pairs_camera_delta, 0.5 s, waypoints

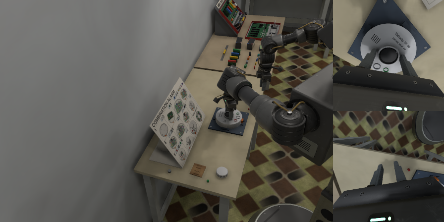R 586 -147 1818, 9 75 65, 4 65 -76, 30. L 362 19 1733, 9 76 65, -11 -64 76, 66. Base. Camera 1227, -9 -76 -65

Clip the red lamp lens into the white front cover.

R: position x=-2 y=+2 z=+0 | L: position x=-3 y=-11 z=-13 rotation rx=-0.3 ry=-2.4 rz=-2.1 grip=-4 | base forward=+0 left=+0 turn_left=+0.0
